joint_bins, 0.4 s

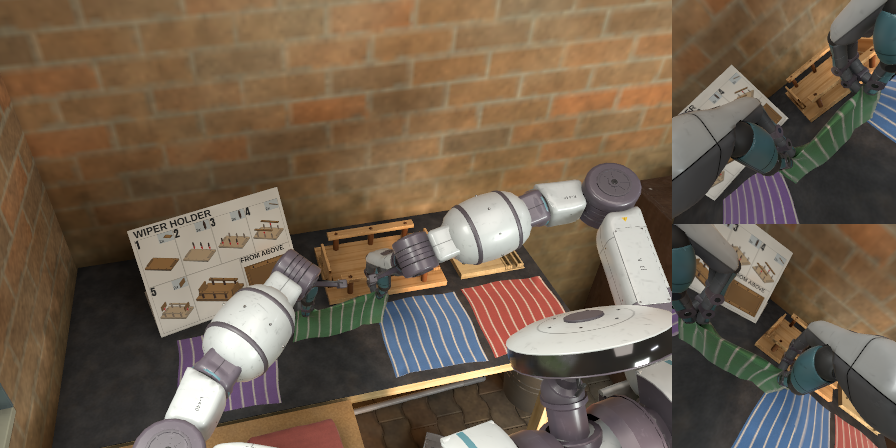R joints 147 22 -103 113 69 -79 95, 693 100 167, 1 0 -100, 100 1 1, 0, tips 23 58 151, 30 79 153, 6 71 154. L joints 143 69 -100 118 76 -63 38, 720 289 166, 1 1 -100, -96 26 0, 0, tips 21 -45 154, 34 -58 153, 7 -60 154. Torso joints 295. Base. Camera -265 565 1261, 73 -26 -63, -35 -94 -1

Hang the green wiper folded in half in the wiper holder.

133 146 130 130 134 130 111 0 128 128 128 128 128 128 128 128 128 133 110 131 123 131 121 140 0 128 128 128 128 128 128 128 128 128 128 128 128 128
